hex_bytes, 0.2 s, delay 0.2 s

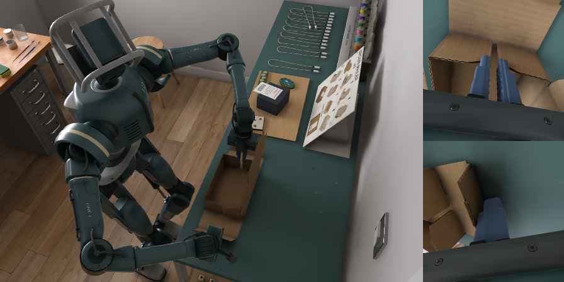R -35 1196 583, 19 85 49, -29 53 -80, 0. L 63 1147 913, -4 99 -12, 94 0 -34, 11. Base. Camera 1220, -4 75 66, 100 5 0

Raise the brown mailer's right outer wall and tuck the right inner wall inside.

8027637BE8707FF800FFF800800800800800800DE9800800800
